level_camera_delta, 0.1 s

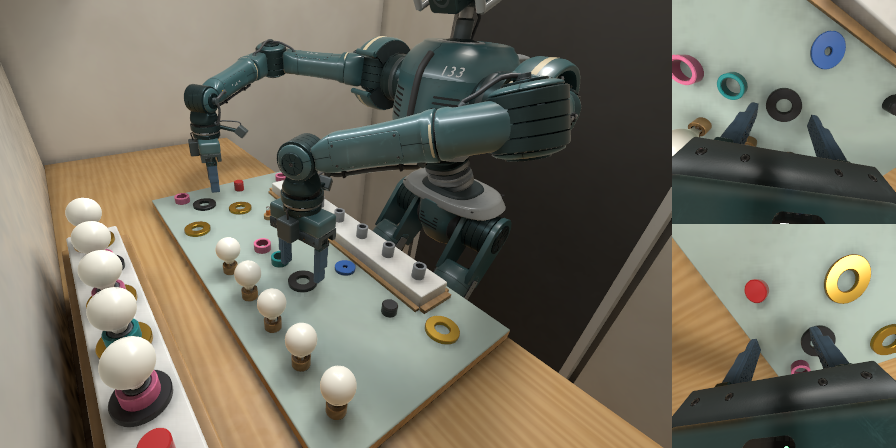R -301 403 847, 0 100 0, 38 0 -93, 70. L -41 403 508, 0 100 0, 79 0 -61, 70. Base. Camera 1287, 3 52 85, 100 -5 0

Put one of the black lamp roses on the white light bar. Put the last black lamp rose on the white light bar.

R500500497 L500500500 B500500500
